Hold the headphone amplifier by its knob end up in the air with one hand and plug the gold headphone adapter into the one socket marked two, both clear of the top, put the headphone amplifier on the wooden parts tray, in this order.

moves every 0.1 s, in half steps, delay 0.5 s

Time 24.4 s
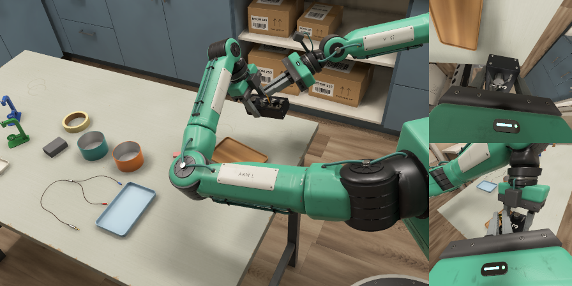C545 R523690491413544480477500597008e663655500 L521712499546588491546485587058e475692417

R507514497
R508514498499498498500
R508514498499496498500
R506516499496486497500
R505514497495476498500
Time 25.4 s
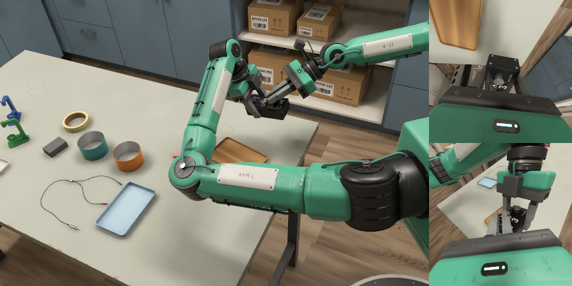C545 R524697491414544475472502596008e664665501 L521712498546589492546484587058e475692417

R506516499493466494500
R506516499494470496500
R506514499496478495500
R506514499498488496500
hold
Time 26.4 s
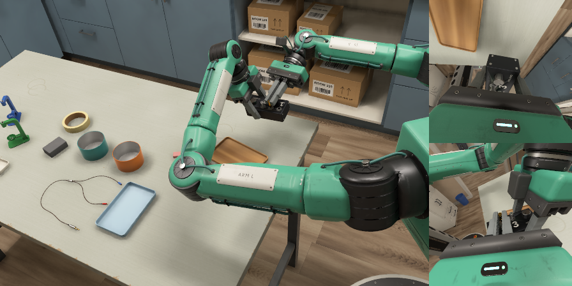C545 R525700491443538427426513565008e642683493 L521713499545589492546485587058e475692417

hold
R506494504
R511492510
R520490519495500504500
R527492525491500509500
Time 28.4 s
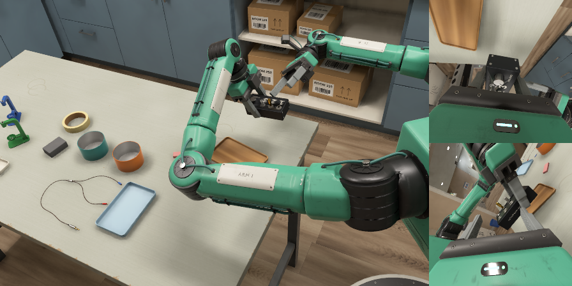C545 R534698502437518424463579550089e649687495 L521712498546588491546485587058e475692417

R497518488
R489524476500500500500
R478524464
R473518457
R474510459
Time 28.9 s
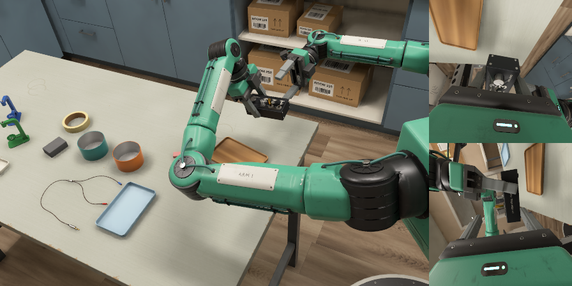C545 R534699502437518425519598508089e650683496 L521712498546588491546484587058e475692417

R480506467
R487504477
R495500489
R500498496
hold
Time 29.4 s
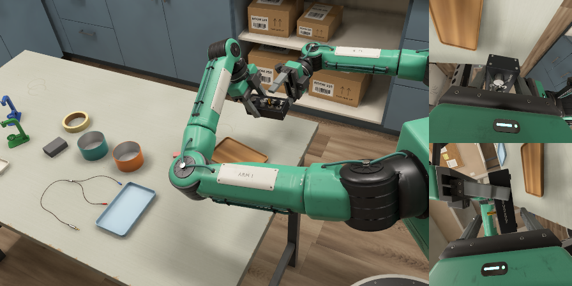C545 R528705494437518425520598507089e647686495 L521712498546588491546485587058e475692417

R503496496500500500460
R503496496500500500460
R504498498500500500460
R504498498500500500460
R502496499500500500460
R504496498500500500460
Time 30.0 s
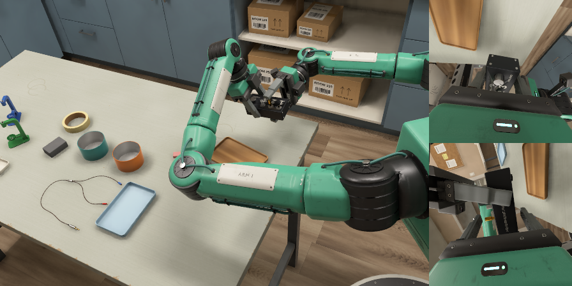C545 R525706490437518425520598507089e645687493 L521712499546588491546485587058e475692417

R504496498502500499460
hold
hold
hold
hold
hold
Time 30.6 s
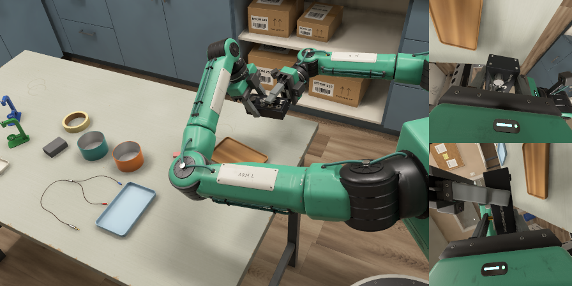C545 R525706490437517424520598506053e645688493 L521711499547588492546484587058e475692417

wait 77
R501496497502500499529
hold
hold
R505500497500500500500
hold
R510496506
R517492516
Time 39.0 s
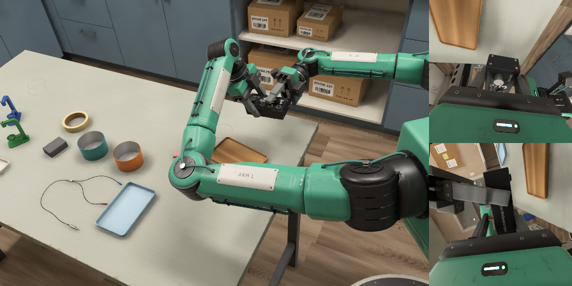C545 R525706490437518425520598506063e645688493 L521712498547588492546484587058e475692417

R530486530
R539480541
R538476542
R531478534501500502460
R520484519511496515460
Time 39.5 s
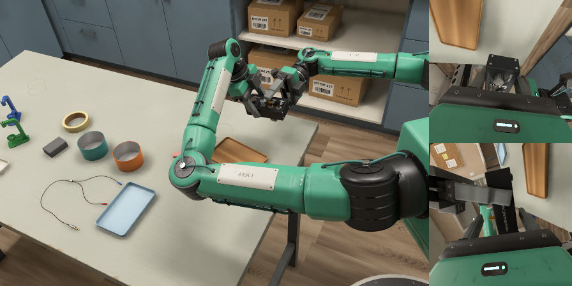C545 R526706491437518424520598507082e645687494 L521712498546588491546485587058e475692417

R509492505526492532460e490500498
R503496496542488551470e489508496
R503498496553484566500
R504498498558482572500
R504498498562482575500
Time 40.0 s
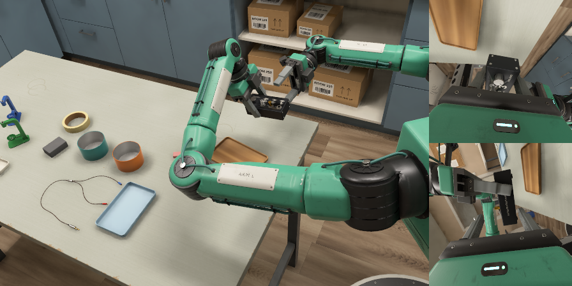C545 R534701501437518425520598507069e650685496 L521712499546588491546485587058e475692417

R503498496562482575500
R503496496560482576500
R503496496553484566500
R503498496542488551500
R500492496530492530500
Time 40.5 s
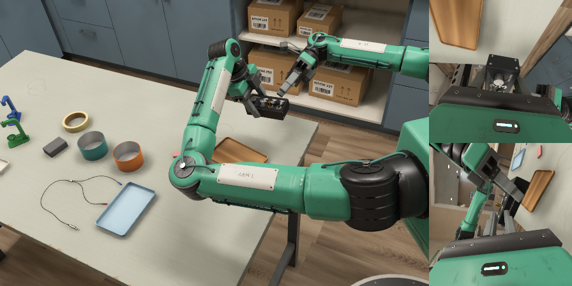C545 R535700502437518424470584545018e649687495 L521712498546588491546485587058e475692417

R497484493520496504500
R491476486519496489500
R487472482522496481500
R481486474519498484500e474450497
R477502465511500490500
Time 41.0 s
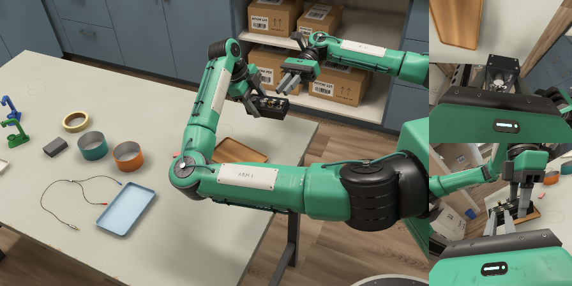C545 R535700502437518425427518566018e649692494 L521712498546588491546484587058e475692417

R476514463
R480514467
R486510476
R492506484
R498502490
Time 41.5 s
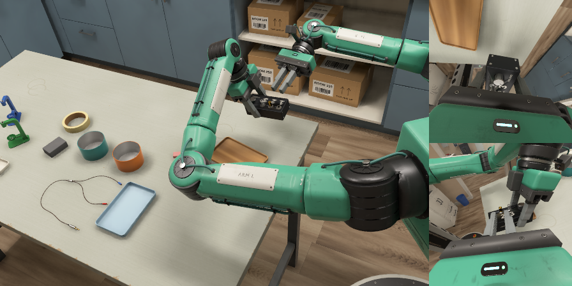C545 R531696498442537427425510565018e645681495 L521712498546588491546484587058e475692417

hold
hold
R504498498500500500482
hold
hold
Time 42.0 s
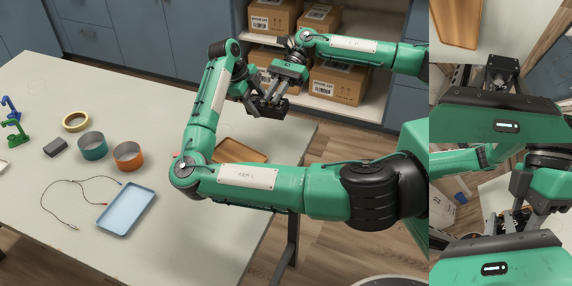C545 R525700491443539428425511565018e642682493 L521712498546588491546485587058e475692417

hold
R503496496
R501492497
R501490497
R501492497501500502500
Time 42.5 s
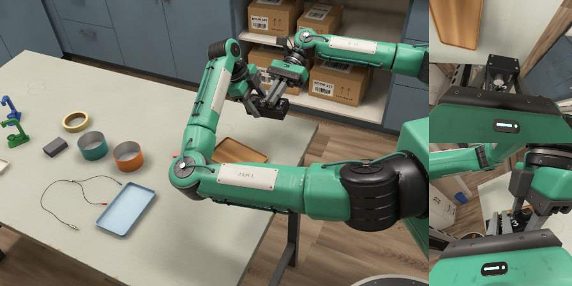C545 R525700491443539428425511565008e642682493 L521712498546588491546485587058e475692417

hold
R504494498
hold
R503494496498500501510
R503494496498500501507
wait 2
R505498502
